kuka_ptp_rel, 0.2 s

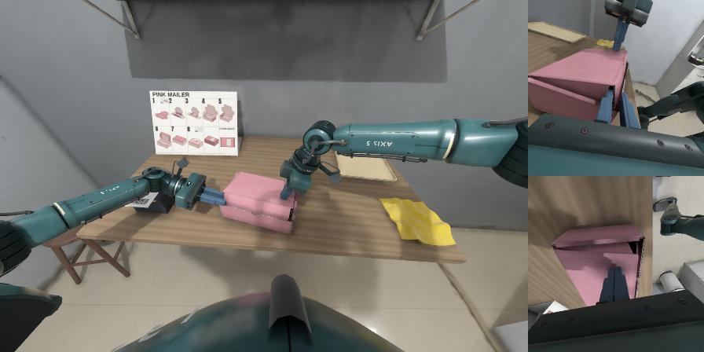R joints 98 25 -106 94 -78 60 156, 475 -17 126, 3 30 -95, -100 2 -3, 0. L joints 49 56 -66 83 -33 65 -95, 462 172 100, -3 -96 -28, -100 2 4, 14. Torso joints 380. Base. Head 6 41. Camera 113 8 515, 75 7 -66, 10 -100 0

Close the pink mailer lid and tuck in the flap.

R: GRIP(15.0)
